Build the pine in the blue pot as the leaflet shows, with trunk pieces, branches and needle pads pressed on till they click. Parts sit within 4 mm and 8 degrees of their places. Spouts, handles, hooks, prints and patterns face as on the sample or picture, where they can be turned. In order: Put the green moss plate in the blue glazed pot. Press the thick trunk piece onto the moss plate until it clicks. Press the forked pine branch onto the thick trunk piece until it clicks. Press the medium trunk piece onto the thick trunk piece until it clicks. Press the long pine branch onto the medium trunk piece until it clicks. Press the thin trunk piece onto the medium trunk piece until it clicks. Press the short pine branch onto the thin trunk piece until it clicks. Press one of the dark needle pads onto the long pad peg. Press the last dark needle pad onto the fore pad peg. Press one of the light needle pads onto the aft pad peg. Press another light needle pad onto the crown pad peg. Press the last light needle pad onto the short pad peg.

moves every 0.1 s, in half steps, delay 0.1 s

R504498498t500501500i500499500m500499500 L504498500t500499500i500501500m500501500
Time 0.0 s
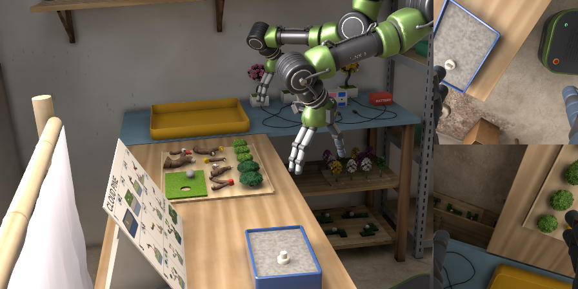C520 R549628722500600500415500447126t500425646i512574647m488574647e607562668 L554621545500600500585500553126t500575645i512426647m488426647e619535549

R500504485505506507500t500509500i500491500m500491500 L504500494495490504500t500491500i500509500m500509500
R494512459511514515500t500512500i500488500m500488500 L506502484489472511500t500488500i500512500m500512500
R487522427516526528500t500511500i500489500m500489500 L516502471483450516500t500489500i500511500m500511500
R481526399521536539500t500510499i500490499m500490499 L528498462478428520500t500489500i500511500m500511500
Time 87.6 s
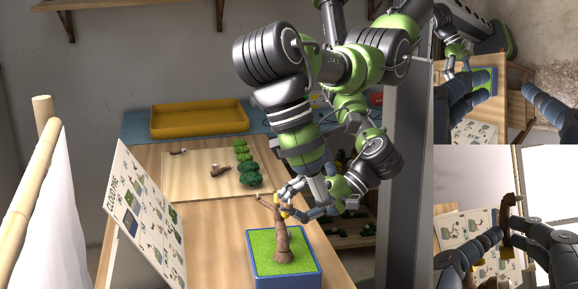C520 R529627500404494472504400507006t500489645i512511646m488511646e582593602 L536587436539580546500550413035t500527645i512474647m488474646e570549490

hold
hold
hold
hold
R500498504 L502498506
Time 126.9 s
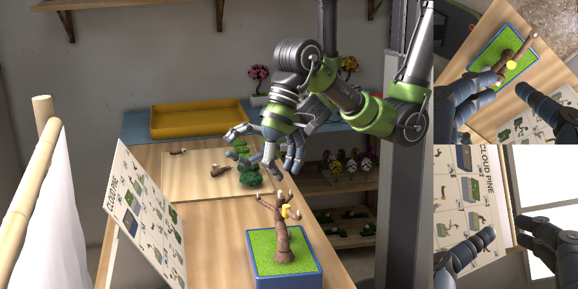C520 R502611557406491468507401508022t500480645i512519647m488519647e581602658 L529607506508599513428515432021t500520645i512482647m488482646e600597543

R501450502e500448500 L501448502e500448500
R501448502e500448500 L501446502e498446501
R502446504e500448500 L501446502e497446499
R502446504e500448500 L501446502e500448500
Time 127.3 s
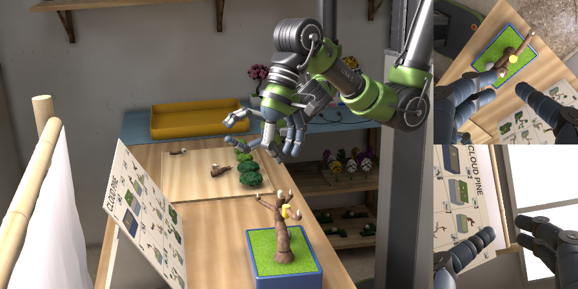C520 R502602556406491468506401508022t500480645i512519647m488519647e581593658 L529598505508599513428515432021t500520645i512482647m488482646e600587543

R503450501e500448500 L501450502e500448500
R503452501e499448498 L501452502e503448501
R503460501e499448498 L503460501e505450502
R501472502e500462500 L503472501e505464502
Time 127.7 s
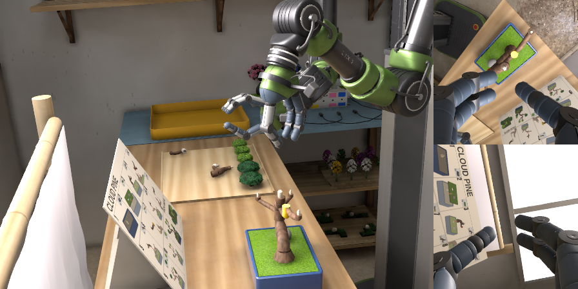C520 R502593557406491468506401508022t500480645i512519647m488519647e581584658 L529588505508599513428515432021t500520645i512482647m488482646e600579544

hold
hold
hold
R497514523514508496500t500497500i500503500m500502500
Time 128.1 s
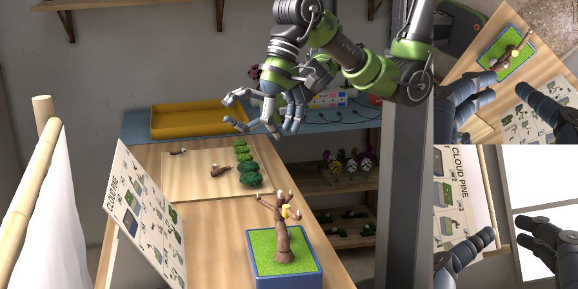C520 R502591557406491468506401508022t500480645i512519647m488519647e581581659 L529587505509599513428515432021t500520645i512482647m488482646e601576544

R492532547530518489500
R487556577547526482500
R484570596555530477500
R481580610558528469500
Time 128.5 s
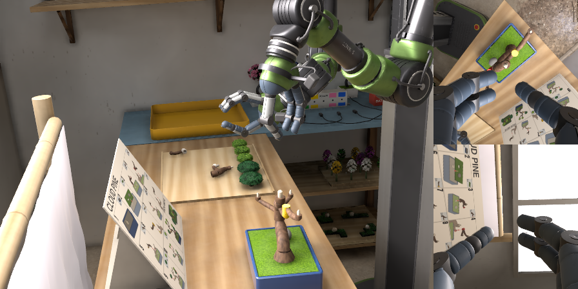C520 R500602570402508482496402481027t500477645i512521647m488521647e581581658 L529587505508599513428515432021t500520645i512482647m488482646e601576544

R477584616555526461500
R477584620549522456500
R478584622542520454500
R480582623534516451500
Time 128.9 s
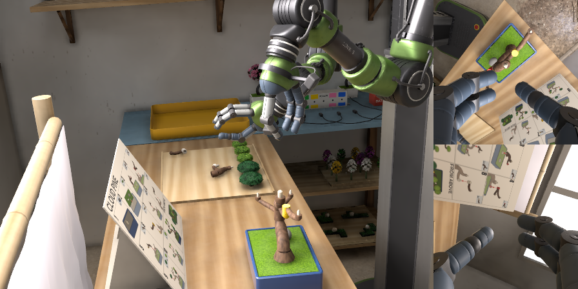C520 R495617590406535500468416456027t500477645i512521647m488521647e581581659 L529587505508599513428515432021t500520645i512482647m488482646e601576544

R480582623528512449500
R481580625521510448500
R482580627515508448500
R483578629508506447500
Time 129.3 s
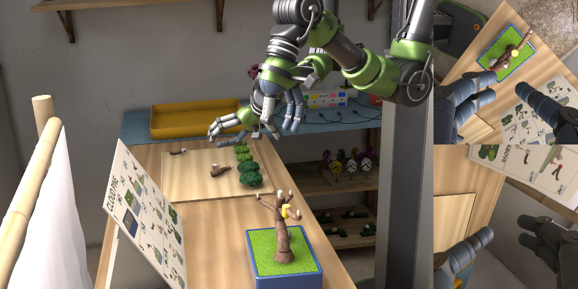C520 R492630609419558510446433449027t500477645i512521647m488521647e583581661 L529587505508599513428515432021t500520645i512482647m488482646e601576544

R485576630503504446500
R486574632497502447500
R488572635491500447500
R488570637485500448500
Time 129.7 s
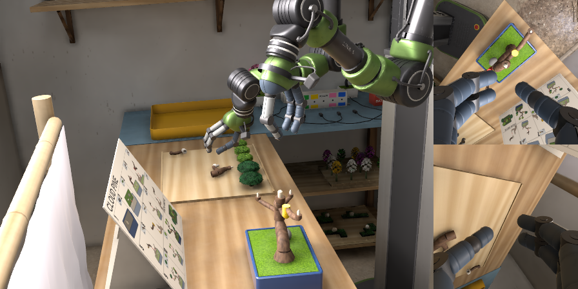C520 R490644632442581510427454450027t500477645i512521647m488521647e584581660 L529587505508599513428515432021t500520645i512482647m488482646e601576544

R491566638481498449500
R494562641475498452500
R498560644472498453500
R500556645467498458500
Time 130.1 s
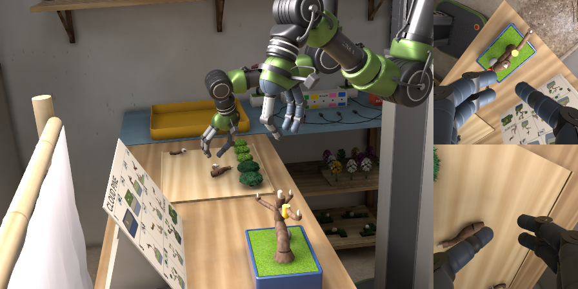C520 R489657658471596495415472455027t500477645i512521647m488521647e577581657 L529587505508599513428515432021t500520645i512482647m488482646e601576544

R503552640466498460500
R505542624467500468500
R505530600472500475500
R505516563483500485500
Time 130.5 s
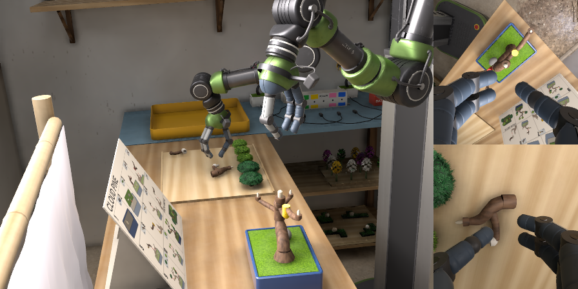C520 R490664677488597477411479459027t500477645i512521647m488521647e561579663 L529587506508599513428515432021t500520645i512482647m488482646e601576544

R504506531492500492500
hold
hold
hold
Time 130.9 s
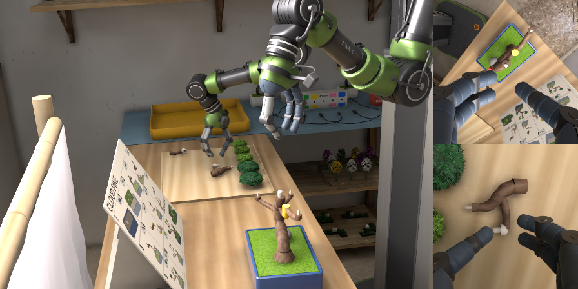C520 R490665681492596473410481460027t500477645i512521647m488521647e557578665 L529587506509599513428515432021t500520645i512482647m488482646e601576544

hold
hold
R499500498
R499500498
hold
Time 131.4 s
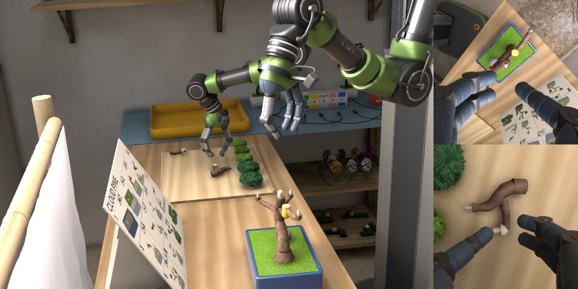C520 R490665680492596474410481460027t500477645i512521647m488521647e557578665 L529587506509599513428515432021t500520645i512482647m488482646e601576544

hold
hold
R500514496
R499530492502500499500
R499546487
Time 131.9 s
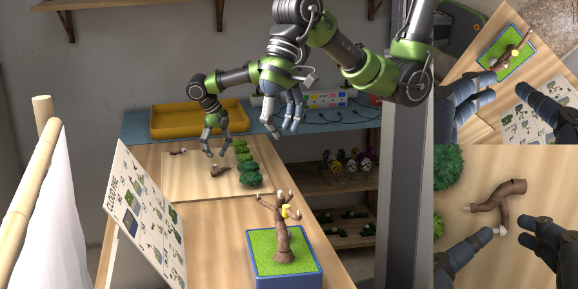C520 R490666680491596474410481460027t500477645i512521647m488521647e556578665 L529587506509599513428515432021t500520645i512482647m488482646e601576544

R498550486t500503500i500495500m500496500
R499546487t500504500m500495500
R498534490i500495500m500495500
R502520495t500504500i500495500m500495500
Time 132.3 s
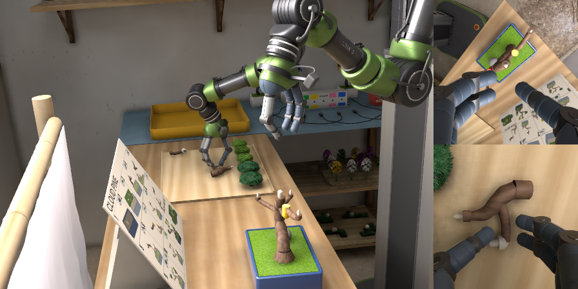C520 R489675678492596475410482460021t500480645i512518647m488518647e551576666 L529587506509599513428515432021t500520645i512482647m488482646e601576544

Rt500504500i500495500m500495500
R502502499i500495500m500495500
Rt500503501i500494500m500495500
Rt500503501i500494500m500495500
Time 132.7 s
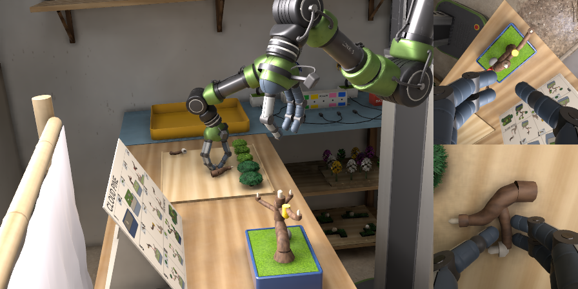C520 R489676677492596475410482460011t500484645i512513647m488513647e550576666 L529587506508599513428515432021t500520645i512482647m488482646e601576544

Rt500504501i500494500m500495500
Rt500501500i500498499m500499499
R502500499t500511495i500490495m500491496
R502494499t500522488i500482490m500483491
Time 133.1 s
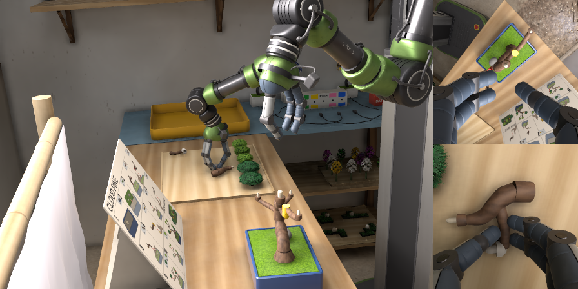C520 R489676677492596475410482460007t500486645i512510647m488510647e550576666 L529587506508599513428515432021t500520645i512482647m488482646e601576544

R502482499t500529482i500476486m500476487
R500460500i500477487 L503498501
R502444499t500526485i500477488
R502434499t500523487i500479489m500476487
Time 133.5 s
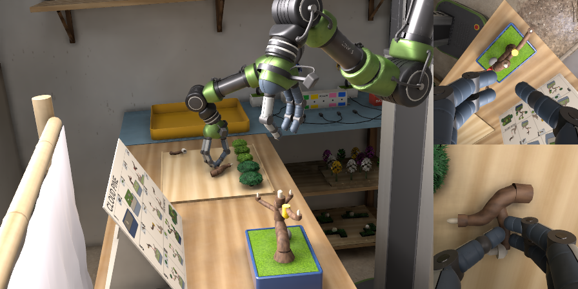C520 R489671677492596475410482460000t500492641i512507645m488510647e554577665 L528587506509599513428515432021t500520645i512482647m488482646e601576544

R504436498t500521489m500474486
R504456498t500520490
R502476499
hold
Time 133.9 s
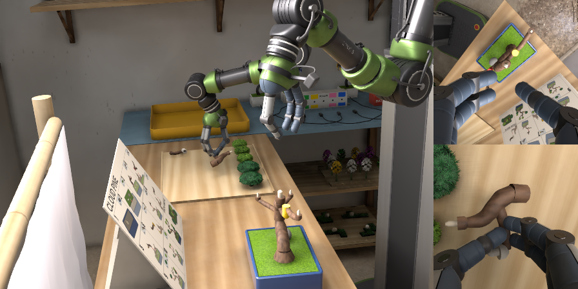C520 R489663677492596475410482460000t500492642i512506646m488510647e557578664 L529587506509599513428515432021t500520645i512482647m488482646e601576544

R501498502
Rm500473484
R503498497 L502502504503498501500t500504500i500495500m500495500
R500488474494504507500 L494514516511484500500t500507500i500493500m500493500
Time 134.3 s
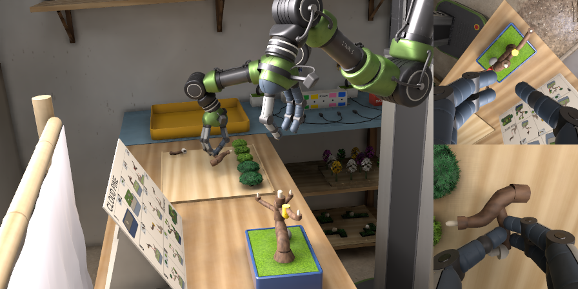C520 R489663677492596475410482460000t500492642i512506646m488510647e557578664 L528587506508599513428515432022t500520645i512481647m488481646e601576544

R498478444489508515500 L484532533526468500500t500506500
R494466409480514526500 L470550552541448500500
R492458384474518531500 L461562566554434499500
R490452368469522530500 L453568579561426496500
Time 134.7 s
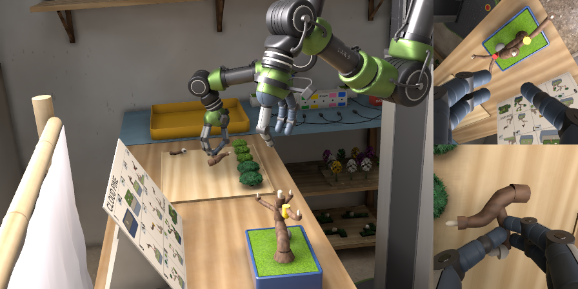C520 R488658664479592467411468468000t500492642i512506646m488510647e566580661 L524594514503594534447530421034t500526645i512475647m488475646e600576544

R489448361464524528500t500519490 L447568585564422493500
R490446359460526523500 L444562589567420489500
R490446357458528520500 L445556591568420486500
R490444357456528514500 L446550588571422483500
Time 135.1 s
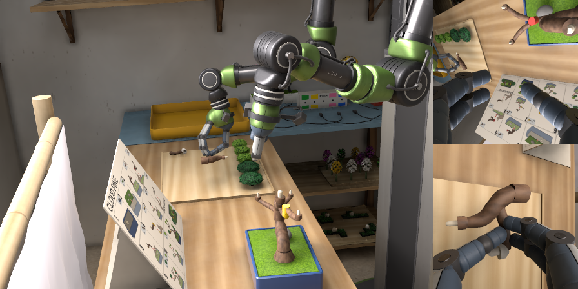C520 R485648637458577453414449493000t500492642i512506646m488510647e577581658 L512606532481571568492568427034t500526645i512475647m488475646e600576544

R488444358454528509500 L449544585572426480500
R488442358451526503500t500518491m500472483 L452536581572428476500
R488444358452526499500 L455528578573430473500
R486442358451526492500 L457522572576432468500
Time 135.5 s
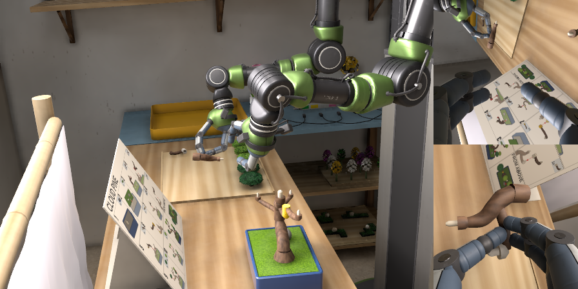C520 R483639615449564443416449517000t500492642i512506646m488510647e581581658 L504611544460547579524588460034t500526645i512475647m488475646e600576545

R484442359450526489500 L461518566577434466500
R483442362449524482500 L463514561578438463500
R483444368450520480500 L466510553577440461500
R486450384457516479500 L467506546578444458500
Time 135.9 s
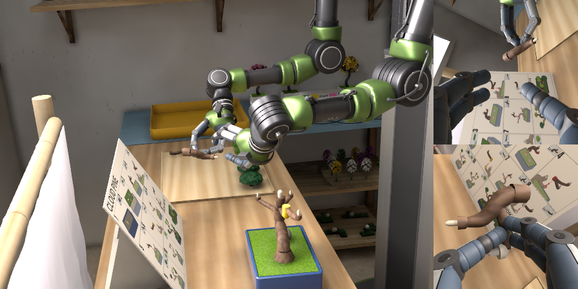C520 R479628588445550433416468544000t500492642i512506646m488509647e578581657 L496614556435520573550584522034t500526645i512475647m488475646e601577546

R486458406464512482500 L470502541579446456500
R492476440477508488500 L474502535581450455500
L476502530583452454500
R501496493 L478502525583454454500
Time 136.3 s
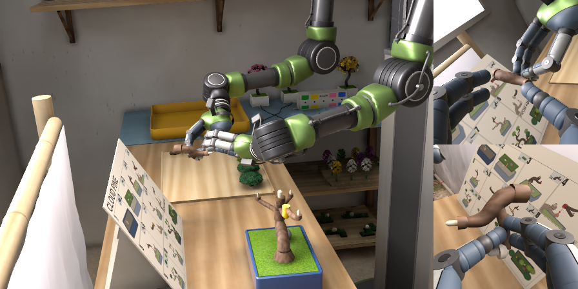C520 R478624578445545430417479551000t500492642i512506646m488509647e574581655 L491614561420508560555552566034t500526645i512475647m488475646e603578548

R502496499497500499500i500479488m500471482 L479502522584456452500
L482502519584458452500
L482504514584460452500
L485504515583462454500
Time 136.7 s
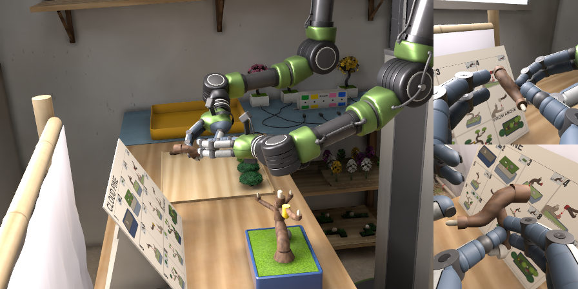C520 R478624578446545429417480552000t500492642i512506646m488509647e574581655 L486615564409508541541497591034t500526645i512475647m488475646e606579551

Rt500517492 L486504513581464455500
L491504515571470462500
L495502513558476469500
L498500510536484483500
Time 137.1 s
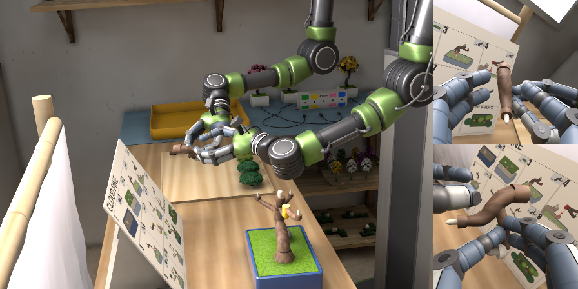C520 R478624578446545429417480552000t500491643i512506646m488509646e574581655 L484616566406516529518451585034t500526645i512475647m488475646e610580554

L500500504518492490500
hold
L502498499
hold
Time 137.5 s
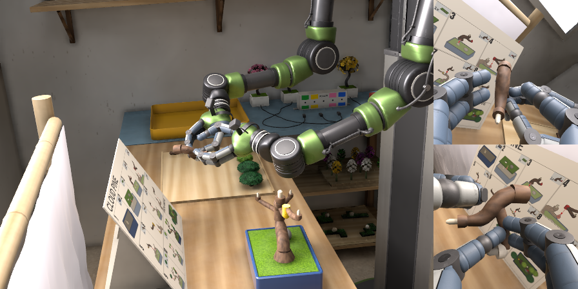C520 R478624578446545429417480552000t500491643i512506646m488509646e574581655 L484616567405518527512443581034t500526645i512475647m488475646e611580554

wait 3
R505498502
Rm500471481
hold
hold
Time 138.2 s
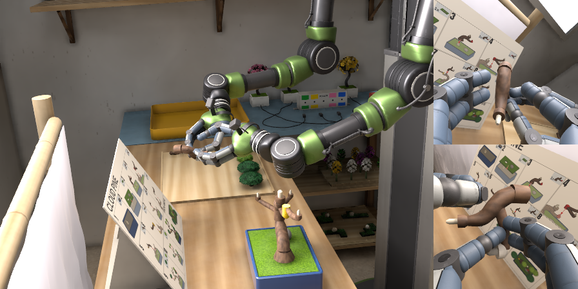C520 R478624578446545429417480552000t500491643i512506646m488508646e574581656 L484616567405518527512443582034t500526645i512475647m488475646e611580554

L490500502501502502500
L476502506501504502500
L463504509503506501500
L456506510503508501500
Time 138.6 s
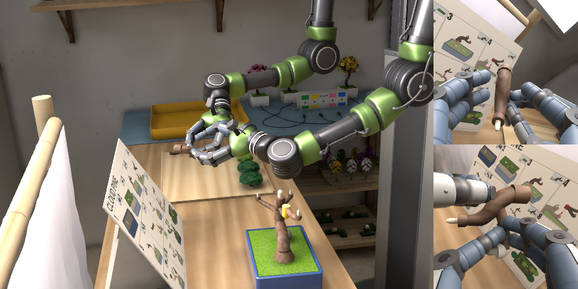C520 R478624579446545429417480552000t500491643i512506646m488508646e574581656 L480616567406517529514443581034t500526645i512475647m488475646e606579553

L457504512
L462504512t500496500i500504500m500504500
L470504511t500495500i500505500
L478502509t500495500i500505500m500504500
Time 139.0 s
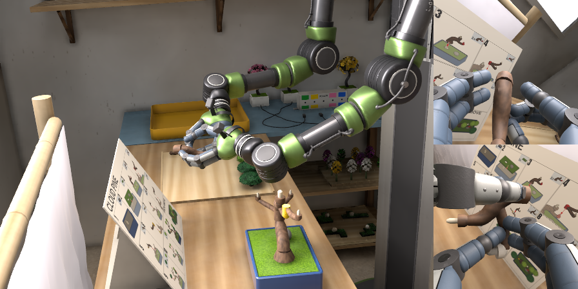C520 R478624578446545429417480552000t500491643i512506646m488508646e574581656 L473617569406516531517443580029t500523645i512477647m488477646e596576552

Lt500495500i500505500m500504500
Lt500495500i500505500m500504500
Lt500495500i500505500m500504500
Lt500495500i500505500m500504500
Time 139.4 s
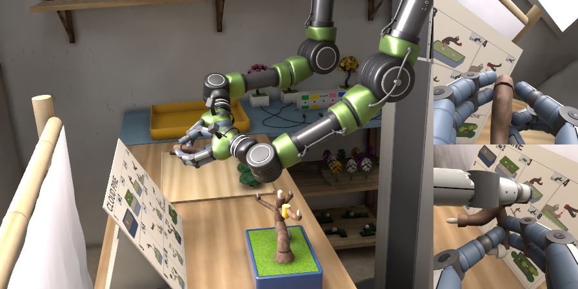C520 R478624579446545429417480552000t500491643i512506646m488508646e574581656 L471618570406516531517443580018t500518645i512483647m488481646e594575552

Lt500495500i500505500m500504500
Lt500501500i500505500m500499500
Lt500492497i500506498m500506498
Rt500518492m500471480 Lt500477488i500517492m500518493
Lt500465478i500526486m500528487
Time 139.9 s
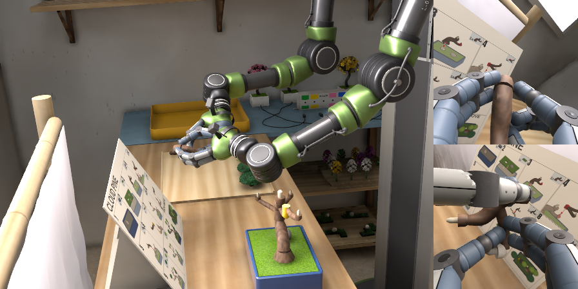C520 R478624579446545429417480552000t500491643i512505645m488508646e574581656 L471618570406516531517443580013t500515645i512487646m488483646e594575552

Lt500471483i500521489m500524489
Rt500524485i500489494m500482491 Lt500474485i500520490
Ri500492495m500483491 Lt500471483i500523488m500528487
Lt500468480i500525486m500530485
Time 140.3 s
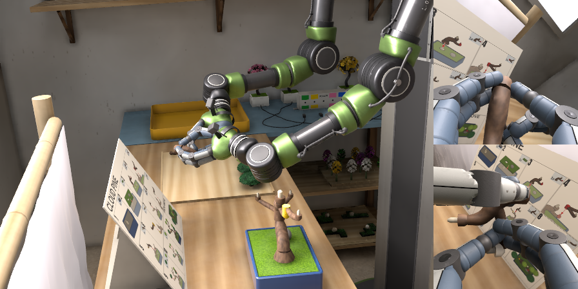C520 R478624578446545429417480552000t500491643i512495641m488505644e574581656 L471618570406516531517442580010t500513644i512489645m488483646e594575552

Rt500523485 Lt500465477i500528485m500533483
R500498500t500516490i500499498m500489494 Li500527485
Rt500502498i500512503m500502499
Rt500492502i500520506m500511502 Lt500466477
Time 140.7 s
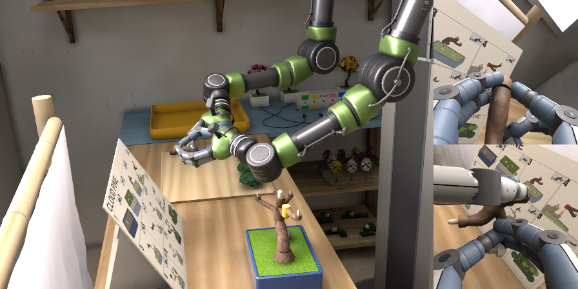C520 R478624578446545429417480552000t500491643i512497641m488505644e574581655 L471618570406516531516442580009t500512643i512489645m488483646e594575552

R503498501t500490503i500519506m500513503
Rm500511503 Lt500472483i500519490m500532483
Rt500495501i500506501m500505501 Lt500477488i500515493m500529486
R508494508 Lt500478489i500514493
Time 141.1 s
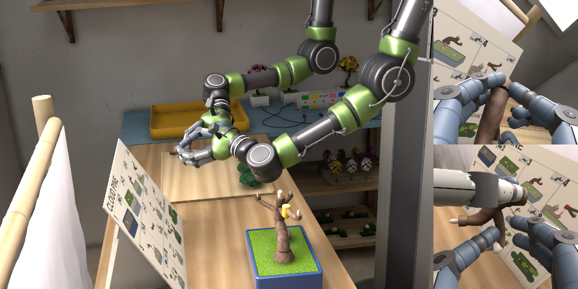C520 R478624578446545429417480552017t500482645i512516647m488517647e574581656 L471618570406517531516443580007t500511642i512491644m488481647e594575552

R513488514
R522480527
R527476539 L504498498501500497500
R524468557 L518496481504496490500
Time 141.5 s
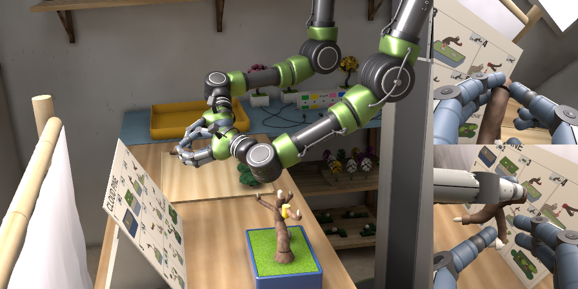C520 R480622581446545429417480552019t500481645i512517647m488517647e578581657 L471618570406516531517443580008t500511643i512491645m488482647e594575552

R517466571 L536492461508490477500
R502464586 L558488437512482462500
R489464593 L573484421517476452500
R483468589 L583482413521470446500t500474486i500517492m500532483
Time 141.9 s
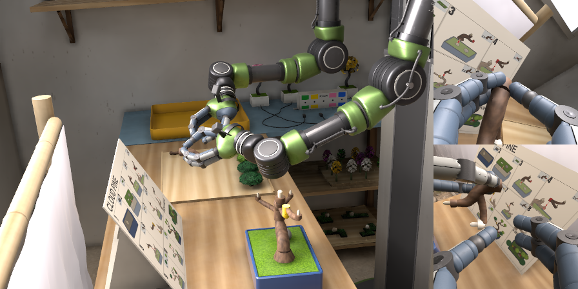C520 R482617594446545429417480552019t500481645i512517647m488517647e583581658 L477617563408529526502437578008t500511643i512491645m488482647e609579553

R482476575 L585484412522466443500t500471483i500520490m500534481
R485486547 L584484417522464443500t500468479i500523487m500537478
R492492523 L580488421519464442500t500471483i500520490m500534481
L577490426517464443500t500468480i500522488m500537479
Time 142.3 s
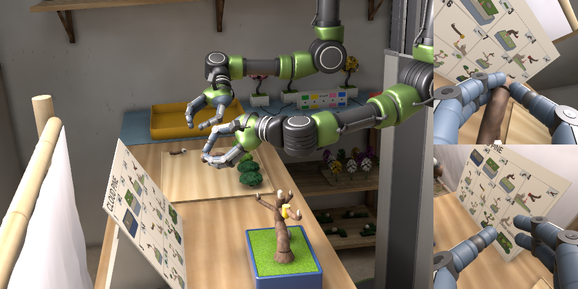C520 R479613606446545429417480552019t500481645i512517647m488517647e581581658 L492615548419556515466434567007t500511643i512492645m488482647e625581557

L575492431517462443500m500537478
L574494434516460441500
L571498437516456441500
L570500440515452437500
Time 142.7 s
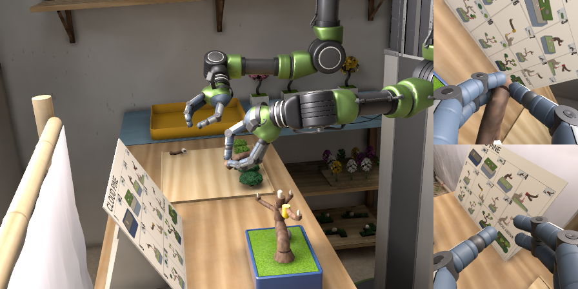C520 R479613606446545429417480552019t500481645i512517647m488517647e581581658 L505615535440580506432445549007t500511643i512492645m488482647e629581559

L569504443514448435500
L564504445511442434500
L559506449511440434500
L549506457508444442500
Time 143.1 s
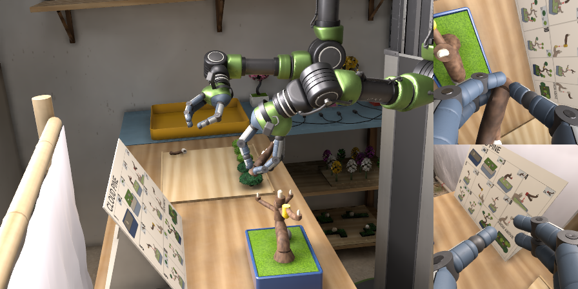C520 R479613606446545429417480552019t500481645i512517647m488517647e581581658 L517616525473596500406473521007t500511643i512492645m488482647e625581557

L539506468506452452500
L525504481502468469500
hold
Lt500471483i500520490
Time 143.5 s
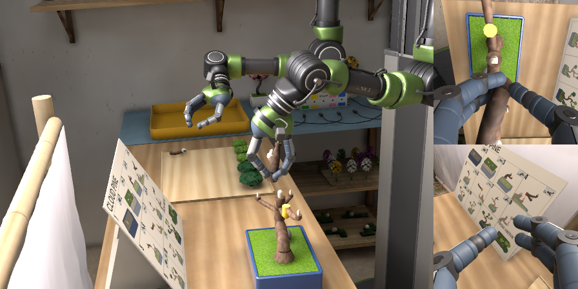C520 R479613606446545429417480552019t500481645i512517647m488517647e581581658 L524617520498600500400498494007t500511643i512492645m488482647e620581554

Lt500476487i500516492m500533481
Lt500479490i500513494m500530484
hold
hold
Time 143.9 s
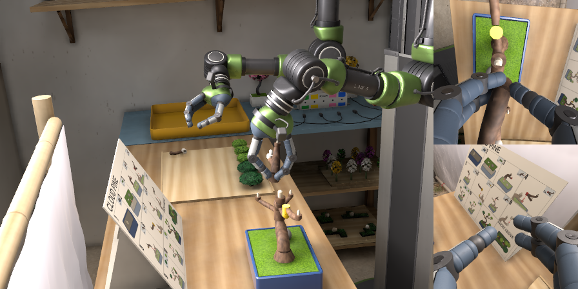C520 R479613606446545429417480552019t500481645i512517647m488517647e581581658 L524617520499600499400499493008t500512644i512492645m488482646e619581554

R500500500 L503500501
L503502501
hold
hold
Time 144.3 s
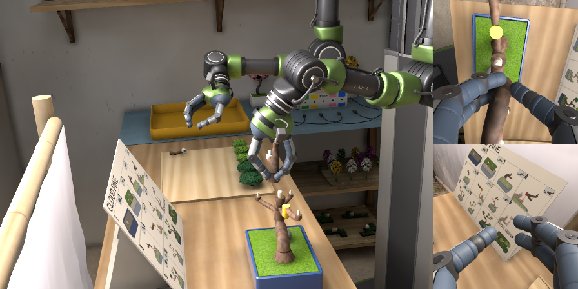C520 R479613606446545429417480552019t500481645i512517647m488517647e581581658 L524618520499600499400499494008t500513644i512492645m488483646e620581554

hold
L506500489505490496500t500477489i500512495m500529484
L510502476507480491500
L513506469508472488500
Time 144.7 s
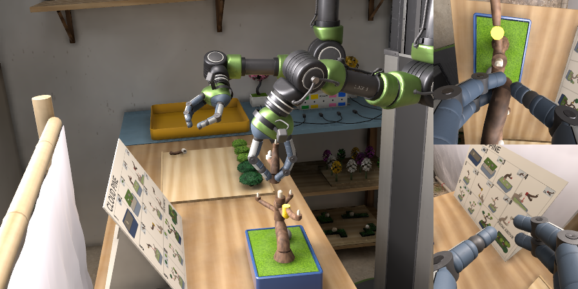C520 R479613606446545429417480552019t500481645i512517647m488517647e581581658 L525618518503600502401503487008t500513644i512492645m488483646e618581554

L514510470506474489500
L511514480505482491500
L507518491
L504522498
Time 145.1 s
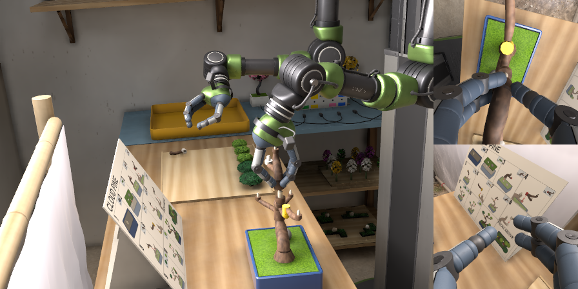C520 R479613606446545429417480552019t500481645i512517647m488517647e581581658 L526620514507600505403508477008t500513644i512492645m488483646e616580552

L503524501
L503522501
L503520501
hold
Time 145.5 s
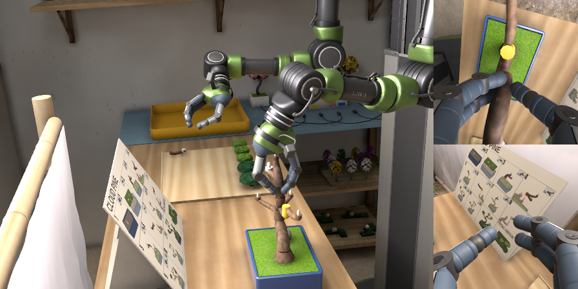C520 R479613606446545429417480552019t500481645i512517647m488517647e581581658 L526624514507600505403508477008t500513644i512492645m488483646e616580552

hold
Lt500475486i500512494m500530483
Lt500471484i500515493m500533481
Lt500468480i500518490m500535478
